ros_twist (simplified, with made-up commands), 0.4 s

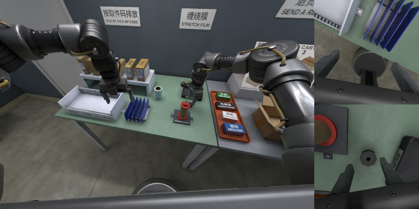R 632 -268 73, 0 0 -100, 99 10 0, 56. L 513 168 212, 0 0 -100, 0 -100 0, 110. Base. Camera 129 -4 597, 67 -3 -74, -5 -100 0

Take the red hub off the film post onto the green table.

right_twist: {linear: {x: -0.077, y: 0.064, z: 0.185}, angular: {x: 0.00, y: 0.00, z: -0.51}}
right_gripper: {position: 0.046}
left_twist: {linear: {x: 0.000, y: 0.000, z: 0.000}, angular: {x: 0.00, y: 0.00, z: 0.00}}
left_gripper: {position: 0.110}
cmd_vel: {linear: {x: 0.000, y: 0.000}, angular: {z: 0.000}}
